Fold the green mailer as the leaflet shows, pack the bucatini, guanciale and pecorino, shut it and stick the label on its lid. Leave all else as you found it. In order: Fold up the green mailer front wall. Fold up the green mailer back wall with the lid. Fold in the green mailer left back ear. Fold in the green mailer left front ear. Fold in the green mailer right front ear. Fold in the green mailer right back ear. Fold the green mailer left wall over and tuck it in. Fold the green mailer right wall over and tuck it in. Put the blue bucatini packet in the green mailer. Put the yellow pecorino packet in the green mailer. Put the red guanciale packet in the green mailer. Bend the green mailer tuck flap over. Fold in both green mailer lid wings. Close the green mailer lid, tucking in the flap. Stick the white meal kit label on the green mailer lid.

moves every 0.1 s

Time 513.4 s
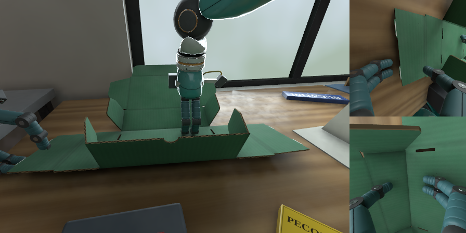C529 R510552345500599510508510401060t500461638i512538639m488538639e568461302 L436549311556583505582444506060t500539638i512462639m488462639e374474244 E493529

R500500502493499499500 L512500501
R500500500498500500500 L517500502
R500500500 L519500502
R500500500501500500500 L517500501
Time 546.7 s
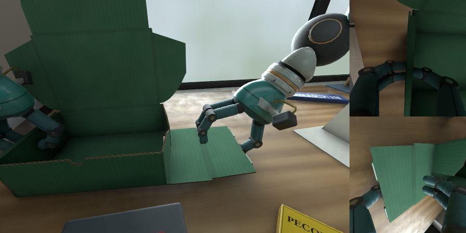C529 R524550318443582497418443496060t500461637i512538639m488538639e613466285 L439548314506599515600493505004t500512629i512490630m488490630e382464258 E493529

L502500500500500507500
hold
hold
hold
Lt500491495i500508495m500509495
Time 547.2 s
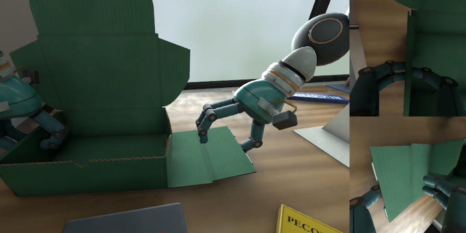C529 R524550318443582497418443496060t500461637i512538639m488538639e613466285 L439548314500599515600499505004t500512628i512490630m488490630e384464260 E493529

Lt500497499i500503499m500503499
Lt500501500i500499500m500499500
Lt500502500i500498500m500498500
Lt500503500i500497500m500497500
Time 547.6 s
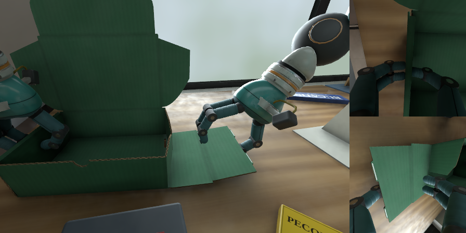C529 R524550318443582497418443496060t500461637i512538639m488538639e613466285 L439548314500599515600499505007t500513629i512489631m488489630e384464260 E493529

Lt500504500i500496500m500496500
Lt500510501i500491500m500490500
Lt500507500m500492500
hold
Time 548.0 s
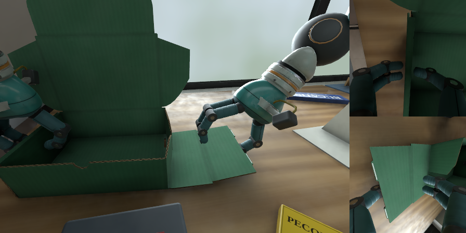C529 R524550318443582497418443496060t500461637i512538639m488538639e613466285 L439548314500599515600499505022t500521630i512482631m488482630e384464260 E493529

hold
hold
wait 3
L500497500
L501482500
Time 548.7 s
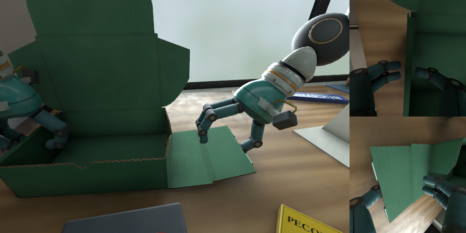C529 R524550318443582497418443496060t500461637i512538639m488538639e613466285 L439547314500599515600499505026t500522629i512479631m488479630e384464260 E493529

L503467499499500499500e498480497
L515470494497501493500
L529482488495502487500
L538491484493502483500
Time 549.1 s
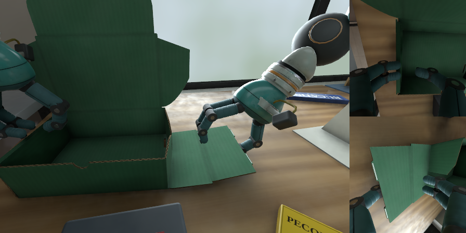C529 R524550318443582497418443496060t500461637i512538639m488538639e613466285 L446536311510599511599489503026t500522629i512479631m488479630e383458259 E493529

R500500500 L541495483493502481500
L536502485494502484500
L526510489495501488500
L514520494497500493500
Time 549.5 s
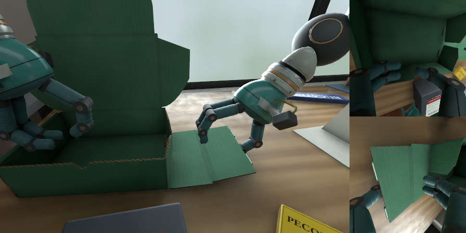C529 R524550318443582497418443496060t500461637i512538639m488538639e613466285 L462537304533594501594467503026t500522629i512479631m488479630e384464260 E493529

L504527498
L500530500
L500531500e504513503
L500531500
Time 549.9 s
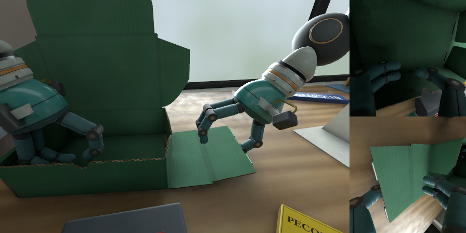C529 R524550318443582497418443496060t500461637i512538639m488538639e613466285 L463549303535594501594465504026t500522629i512479631m488479630e385470261 E493529

R499498500 L500528500
R497488500500500498500 L499517500
R494476501500500496500
R493472502500500494500 L499508498m500498502
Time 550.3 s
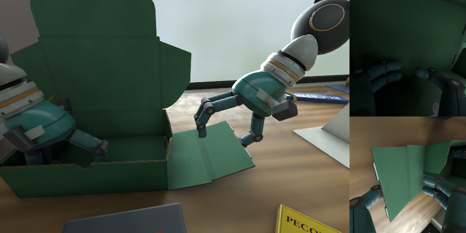C529 R523545318446584497416446496060t500460638i512538639m488538639e612462286 L463555304534594501594466503024t500522629i512481629m488481629e386474262 E493529

R492471503500500494500 Li500497502m500497502
R488472502500500499500
R483474500500500504500e496488502 Lm500496503
R481475500500500505500 Li500496503
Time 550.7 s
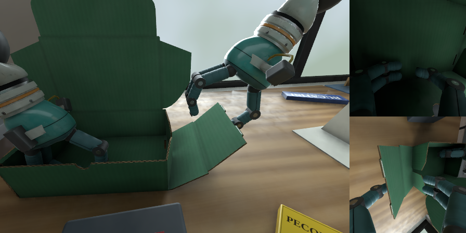C529 R518533318447585497415447496061t500460638i512538639m488538639e610455287 L463555304533594502594467503024t500522629i512481629m488481629e387473262 E493529

R478474500500500506500t500502500 Li500496503m500495503
R468473499499500508500 Li500495503m500495503
R458475499499500508500t500502499 Lm500495503
R452482499500500507500t500502499e474498515 Lm500495503
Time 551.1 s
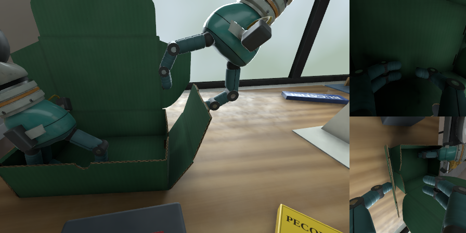C529 R504522318439579497421439496060t500461638i512538639m488538639e605454290 L463555304533594502594467503025t500522629i512480630m488480630e387473262 E493529

R451491499500500505500e468498517 Lm500495503
R454501499500500501500
R459510499500500497500 Li500495502
R466516499501500492500
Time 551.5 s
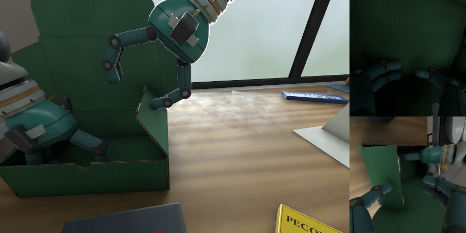C529 R484522317438578496422437496060t500460637i512538639m488538639e589454298 L463555304533594502594467503025t500522629i512480631m488480631e387473262 E493529

R473521499501500488500
R480525500501500486500t500502500e455493508 Lm500495502
R486528501501500485500
R492529501501500484500
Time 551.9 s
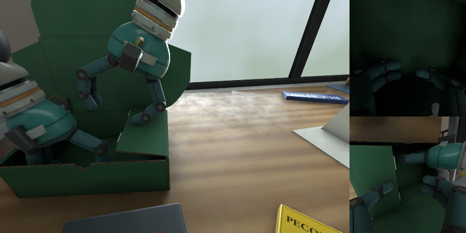C529 R475532316455589497411455495058t500462637i512538639m488538639e569452301 L463555304533594502594467503026t500522629i512479631m488480631e387473262 E493529

R497529500501500485500t500500501
R499518501501500491500t500499501
Rt500498501
hold
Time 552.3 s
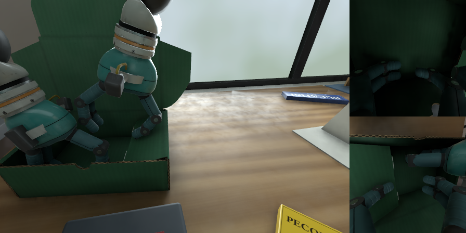C529 R475540316468595498405468495057t500463637i512538639m488538639e560453302 L463555304533594502594467503026t500522629i512479631m488480631e387473262 E493529

Rt500497501
R500498501t500495503i500502503m500502503
R501486501500500505500
R504474501499500509500m500502502
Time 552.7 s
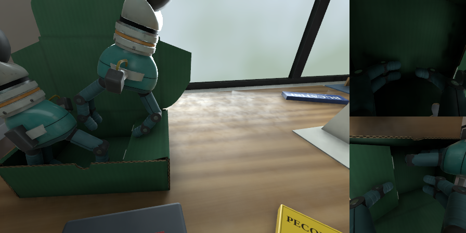C529 R475538316465594499406465495062t500460639i512540641m488539641e563452302 L463555304533594502594467503026t500522629i512479631m488480631e387473262 E493529

R513474503499500508500t500499500e530489498
R520480506499500506500t500501499e531490496
R523483507500500505500t500502499
R525483507500500505500
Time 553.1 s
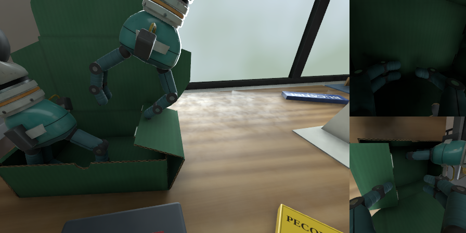C529 R483527318456590498410456495062t500460639i512540642m488540641e576448300 L463555304533594502594467503026t500522629i512479631m488479631e387473262 E493529

R535486503
R544488500
R548493499e543493483
R549497499t500499501e542495480
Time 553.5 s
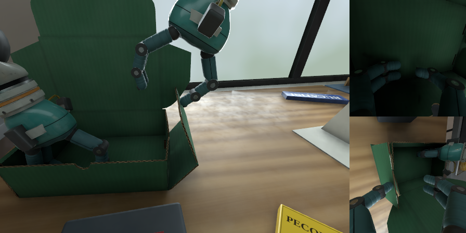C529 R501522319453588498412453495062t500461639i512540642m488540641e594446294 L463555304533594502594467503026t500522629i512479631m488479631e387473262 E493529

R549499498t500498501e541499478
R548501498e538500477
R544505499e533502478
R537506500e526502481
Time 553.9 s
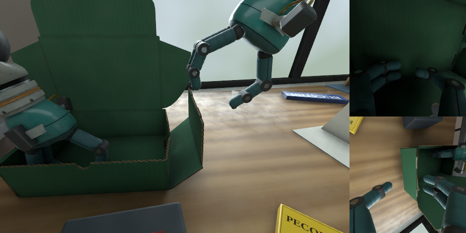C529 R522522318453588498412453496063t500459640i512540642m488540641e611446284 L463555304533594502594467503026t500522629i512479631m488479631e387473262 E493529

R521504500
R506502500
hold
hold
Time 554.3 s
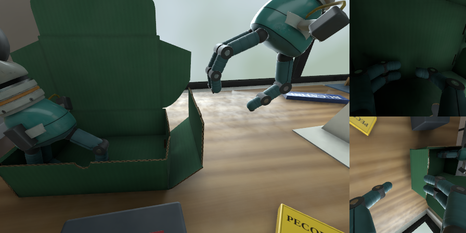C529 R528523317453588497412453496064t500459640i512540642m488540641e615446281 L463555304533594502594467503026t500522629i512479631m488479631e387473262 E493529

hold
hold
R499501502
hold
hold
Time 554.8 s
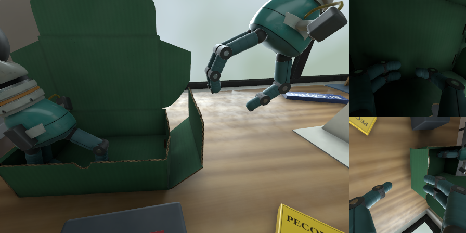C529 R528523317454589497412454496064t500459640i512540642m488540641e615446281 L463555304533594502594467503026t500522629i512479631m488479631e387473262 E493529

hold
R497510502
R495520503
R496527503
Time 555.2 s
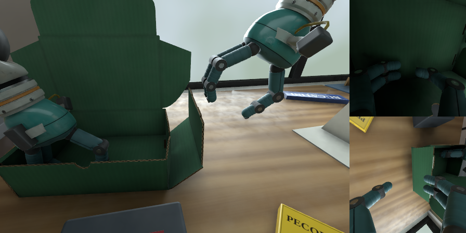C529 R526529318454589497412454496064t500459640i512540642m488540641e613448283 L463555304533594502594467503026t500522629i512479631m488479631e387473262 E493529

R495526501
R479512500500499497500
R461496499501499495500e466491521
R455492498501500494500e459487522
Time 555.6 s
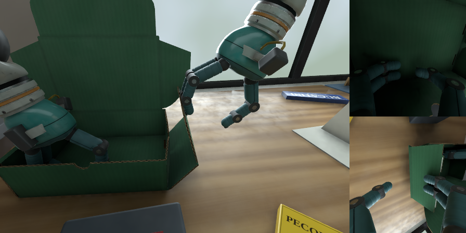C529 R515532318458591498410458494063t500459640i512540642m488540641e605450289 L463555304533594502594467503026t500522629i512479631m488479631e387474262 E493529

R457496498500501494500e459492520
R462504499500500495500e460499518
R466510499500500496500e462501515
R470516499500500496500
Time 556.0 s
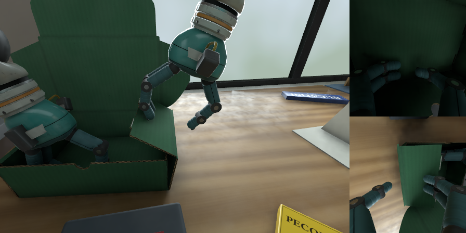C529 R499535317465594498407465495063t500459640i512539642m488540641e587448297 L463555304533594502594467503026t500522629i512479631m488479631e387473262 E493529

R475519499500500496500i500501499
R484517500501500496500
R493514500
R498509501500500499500 Lm500496501
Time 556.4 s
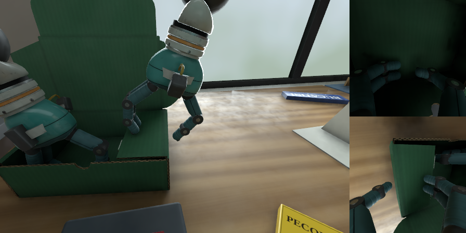C529 R494541316469595498405469494064t500459640i512540641m488540641e577452301 L463555304533594502594467503026t500522629i512479631m488479631e387473262 E493529

hold
hold
Li500496502m500496502
R499500501500500499500t500502498i500495494m500496494
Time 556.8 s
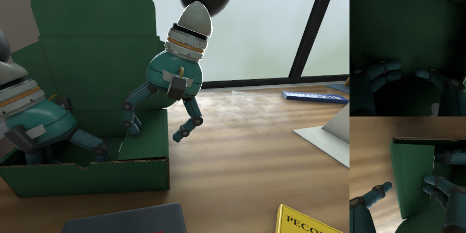C529 R494542317469595498405469494064t500459640i512540641m488540641e577452301 L463555304533594502594467503026t500522629i512479631m488479630e387473262 E493529

R499501501500500497500t500505493i500494493m500495493
R499503501500500495500i500495493m500495493
R498508500500500493500i500495494m500495494 Li500497501
R497513500500500492500t500501499i500495496m500495496
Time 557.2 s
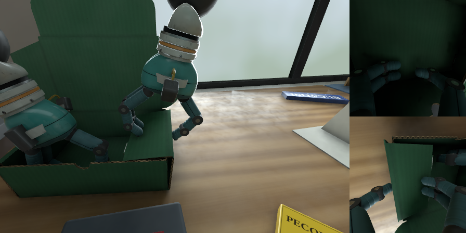C529 R493543317477597499403477494053t500463633i512533632m488534632e573452301 L463555304533594502594467503026t500522629i512479631m488479630e387473262 E493529

R498515500500500492500t500496506i500495498m500494498
R500517500500500493500t500497506i500495499m500494499
R501516500501500494500t500498504i500500501m500499500
R502515500501500494500t500507497i500499500m500499500 Li500496502
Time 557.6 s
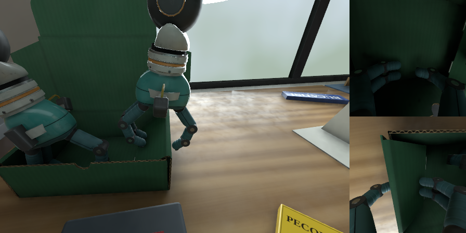C529 R494549317486599500401486494052t500460638i512530631m488530631e566454302 L463555304533594502594467503026t500522629i512480630m488480630e387473262 E493529

R503511501500500494500
R503508501500500495500t500508494i500497499m500497499
R503506501500500496500i500496499
R503504501500500497500t500502497m500497499e493498500
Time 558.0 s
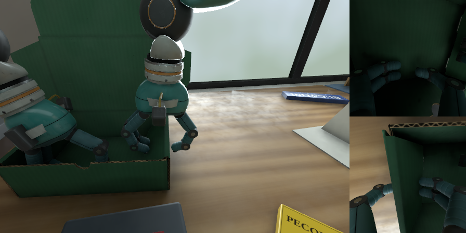C529 R495552317493600500400493494042t500469632i512528630m488529630e562455302 L463555304533594502594467503026t500522629i512479630m488480630e387473262 E493529

R503503501500500497500t500501498 Lm500495503
R502502501500500496500i500497500m500498500
R502500501m500498500
R502499501t500502498i500495500m500495500
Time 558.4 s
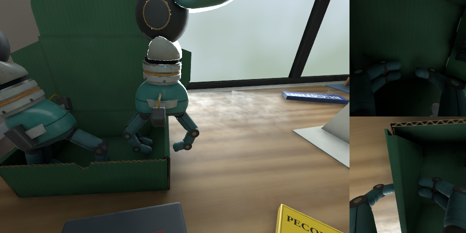C529 R496552317497600500400497494041t500470631i512528630m488528630e560454302 L463555304533594502594467503026t500522629i512479631m488480631e387473262 E493529

R503500501
R503500500t500502498i500495499 Li500496502
R503501500t500502499i500496499m500496499
R503501501t500502499i500496499
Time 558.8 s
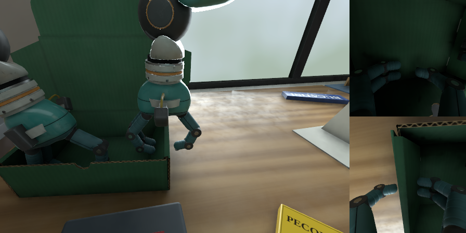C529 R497552317497600500400497494036t500472629i512525630m488525631e561454302 L463555304533594502594467503026t500522629i512479631m488479631e387473262 E493529

R504501501i500496499m500496499
R504500501t500502500i500495499m500496499
Rt500503500i500495499m500495499
Ri500495499m500495499
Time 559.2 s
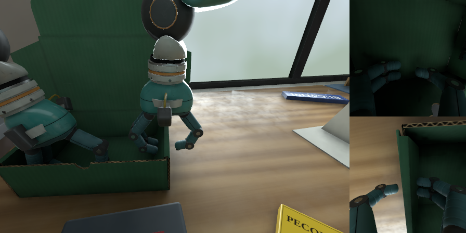C529 R498552317497600500400497494032t500475628i512524631m488524630e562454302 L463555304533594502594467503026t500522629i512479631m488479631e387473262 E493529

Rt500503499i500494498m500494498
Rt500503499i500493498m500494498
Rt500504499i500493498m500493498 Lm500495502
Rt500504499i500492498
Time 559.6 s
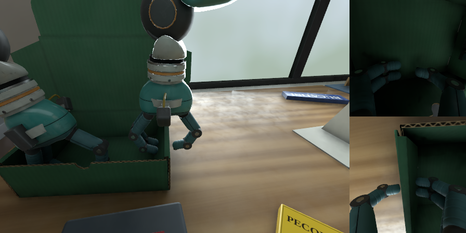C529 R498552317497600500400497494027t500478628i512522631m488522631e562454302 L463555304533594502594467503026t500522629i512480631m488480631e387473262 E493529

Rt500504499i500492497m500492497
Rt500504499i500491497m500492497
Ri500491497m500491497
R504499502t500503499i500490496m500491497
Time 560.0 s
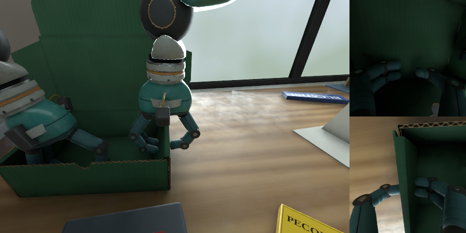C529 R497552317497600500400497494021t500482627i512520631m488520630e562454302 L463555304533594502594467503025t500522629i512480631m488480631e387473262 E493529

Rt500503499i500490496m500490497
Rt500504499i500489496m500490496 Li500495502
Rt500504499i500489496m500489496
Rt500505498 Lm500494502
Ri500488495m500489495
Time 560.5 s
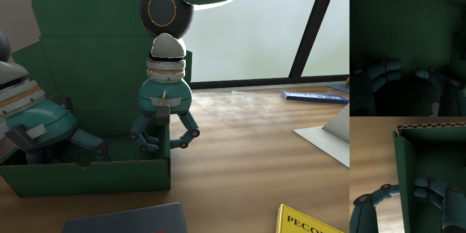C529 R497552317497600500400497494018t500484627i512519631m488519631e562454302 L463555304533594502594467503025t500522629i512480631m488480631e387473262 E493529

Rt500506497
Rm500488494
Ri500487494
Rt500507497m500487494
Rt500507496i500486493
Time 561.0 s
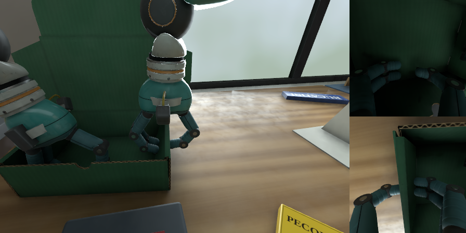C529 R497552317497600500400496494018t500484627i512519631m488519631e562454302 L463555304533594502594467503025t500522629i512480631m488480631e387473262 E493529

R504501502m500487493
R504500502t500508495m500486493 Li500494502
hold
hold
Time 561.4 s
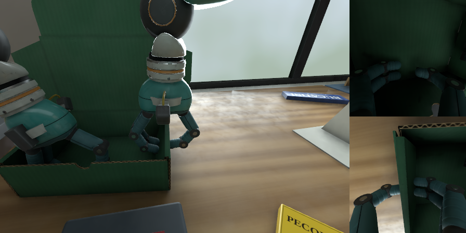C529 R497552317497600500400497494017t500484627i512518631m488518631e562454302 L463555304533594502594467503026t500522629i512480631m488480631e387473262 E493529

hold
Lm500494502
Rt500510495i500486493m500486493
Ri500486494
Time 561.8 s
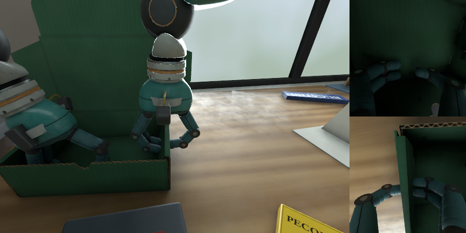C529 R498552317497600500400497494013t500485627i512516630m488516630e562454302 L463555304533594502594467503026t500522629i512479631m488479631e387473262 E493529

Rt500510495m500487494
Rt500510495i500487494m500488494
Rt500510495i500488495m500488495
Ri500489495
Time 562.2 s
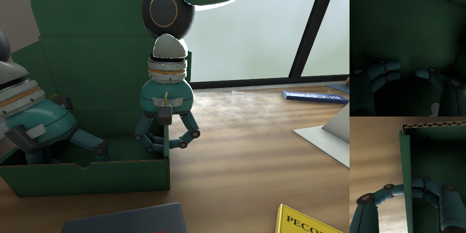C529 R498552317497600500400497494005t500489626i512510629m488511629e562454302 L463555304533594502594467503026t500522629i512479631m488479631e387473262 E493529

R500499501t500510495i500489496m500490496
Ri500489495m500489495
Rt500511494i500488495
Rt500511493i500488494
hold
hold
R500500501
Li500495502
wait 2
R500501502509501504500t500508495i500491495m500491495 L498501498t500495501i500504501m500503501
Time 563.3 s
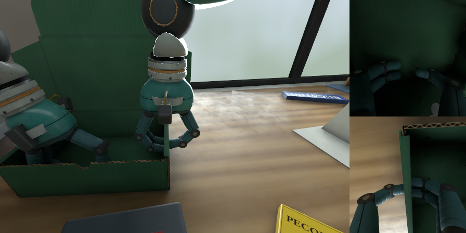C529 R498551317497600500400497494004t500489627i512510631m488510631e562453302 L463555304533594502594467503026t500522629i512479631m488479631e387473262 E493529

R501502502517503508500t500506496i500492496m500493496 L498492498t500495500i500504500m500504500
R501502501519504509500t500505497i500494497m500494497 L499476499i500506499m500505499
R500503499519503510500t500504498i500495499 L500461501t500497500i500506499m500506499
R500504499519503510500t500504499i500496499m500495497 L501458501t500497500i500506499m500506499
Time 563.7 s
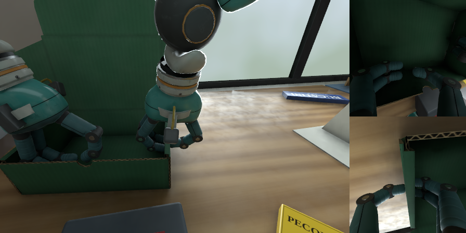C529 R498551318486595527401486496005t500488627i512510630m488511632e565448301 L463545304534594501594466503017t500518629i512484631m488483631e385468261 E493529

R500505499519503510500t500503499i500497500 L504461503501500499500i500505500m500505500
R500505499520503510500i500497499 L515472510506501498500t500497500i500505500m500505500
R499504499518503510500 L528485519511501498500t500497500i500505500m500505500e512494513
R499503499511502507500t500503500i500497499 L537493524515501497500t500496500i500505500m500505500
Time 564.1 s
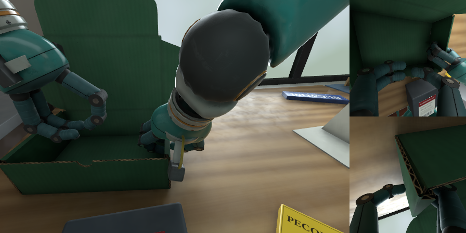C529 R498552318475581553404474495007t500487627i512510631m488512632e570458302 L470533308537593509593463500008t500514630i512490631m488489631e387463263 E493529

Rt500503500 L540496527517501497500t500496500i500505500m500505500
L541498527517501497500t500496500i500505500m500505500
R499502499500501501500i500498500 L541498527517500496500t500496500m500504500
L541498528518500496500t500495500
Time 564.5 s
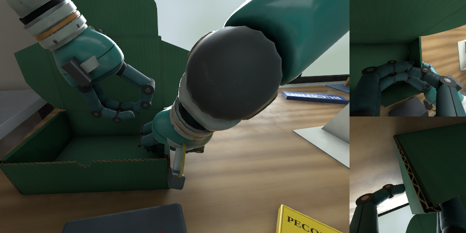C529 R498552318474578556404472495007t500487627i512510631m488513633e570460302 L488531320541585532591460489000t500510630i512495631m488494631e396467271 E493529

Rt500503499 L538499526517501497500t500495500
L523500515510500498500t500499498i500502499m500502499
L507500505t500497497i500503498m500504498
L500500501501500500500
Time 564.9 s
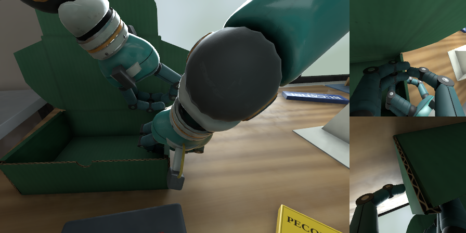C529 R498552318474578556404472495007t500487627i512510632m488513633e570460302 L498530327544578545590460482000t500507629i512496630m488496630e403472275 E493529

Li500503499
Lt500499500i500501500m500501500
hold
L501502500
L504509500e504503502
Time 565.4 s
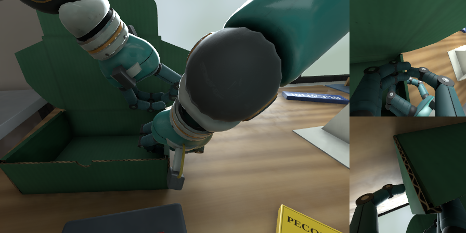C529 R498552318474578557404472495007t500487627i512510632m488513633e570460302 L499530328544578545590460482000t500507629i512497630m488497630e403472276 E493529

L507517500e507509503
L505518500e506512502
L502516500e503511500
L499512500e500507499
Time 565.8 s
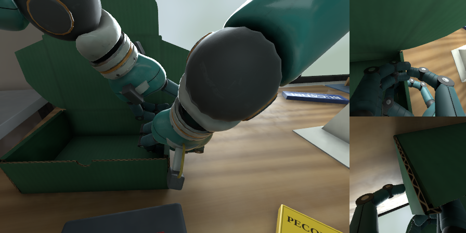C529 R498552318474578556404472495007t500487627i512510632m488513633e570460302 L501537328544578545590460482000t500507629i512497630m488499629e406476276 E493529

L497512499t500499499m500499501
L497515499
Rt500502500m500493495 L496518498
L496520498
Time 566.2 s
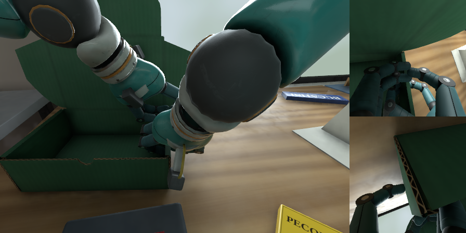C529 R498552319474578556404472495007t500487627i512510632m488512632e570460302 L500538328545577545589459481000t500508627i512497630m488501626e405477276 E493529

L496521498
L497520497t500499502m500494505
R499500500 Lt500500502
hold
